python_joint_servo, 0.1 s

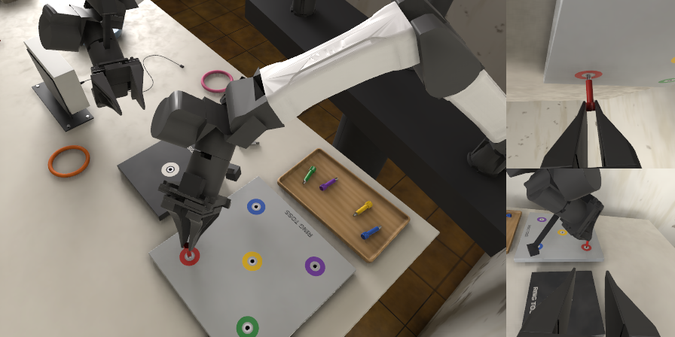R joints 7 66 41 46 24 113, 613 -61 967, 8 93 -36, 99 -5 10, 36. L joints 23 52 67 24 134 45, 625 159 858, 66 47 -58, -58 81 -1, 11. Camera 687 411 1406, -34 -48 -81, -85 53 4
right.servo_j([0.118, 1.146, 0.721, 0.799, 0.422, 1.980])
right.gripper.move(0.036)
left.servo_j([0.410, 0.910, 1.178, 0.425, 2.337, 0.780])
left.gripper.move(0.011)

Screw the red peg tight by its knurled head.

left.servo_j([0.377, 0.805, 1.400, 0.155, 2.169, 0.529])
left.gripper.move(0.006)
